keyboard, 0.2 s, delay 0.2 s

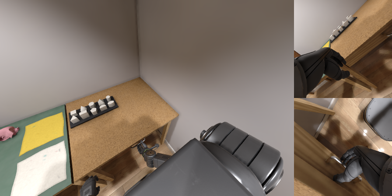R -49 792 282, -53 15 83, 7 99 -13, 44, tips 13 5 105, 18 63 105, 3 62 105, -11 63 102, -23 64 92. L -254 666 27, -9 99 14, 54 17 -82, 22, tips 12 -22 105, 18 -56 105, 3 -57 105, -11 -57 102, -23 -59 92. Base. Camera 1496, 0 72 69, 100 0 0

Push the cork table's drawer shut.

R> d8 s11 x10
